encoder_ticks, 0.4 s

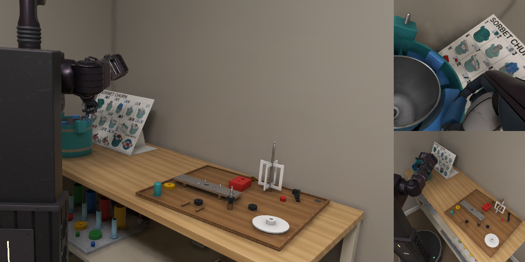R joints 96 13 -121 61 73 -45 74, 678 -49 174, 2 8 -100, 99 -14 1, 19, tips 16 16 104, 16 59 106, 5 38 52, -9 36 47, -18 35 43. Torso joints 736. Base. Camera -1111 -377 547, 97 -11 -22, -10 -99 7
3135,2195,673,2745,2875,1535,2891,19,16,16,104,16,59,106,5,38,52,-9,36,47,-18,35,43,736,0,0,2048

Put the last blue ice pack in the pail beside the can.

3101,2187,671,2725,2846,1554,2906,4,17,40,97,16,35,97,5,38,53,-9,35,47,-18,35,42,737,0,0,2048
